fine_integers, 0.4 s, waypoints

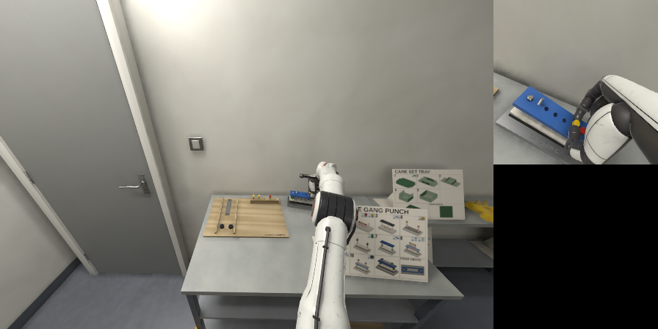R 739 -498 89, 0 0 -100, 87 -50 0, 1, tips 25 49 154, 26 80 157, 9 64 91, -15 60 81, -31 59 74. Base. Camera 30 129 756, 85 -24 -46, -27 -96 0
73850,-49824,8893,-27175,-15752,-42,116,2478,4949,15416,2607,8028,15679,927,6362,9148,-1458,5992,8136,-3103,5901,7424,0,0,0

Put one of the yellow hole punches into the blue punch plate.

73761,-49871,8646,-27188,-15752,-52,0,2546,5330,15269,2674,7616,15491,927,6375,9155,-1485,6033,8098,-3052,5895,7428,14,-7,0
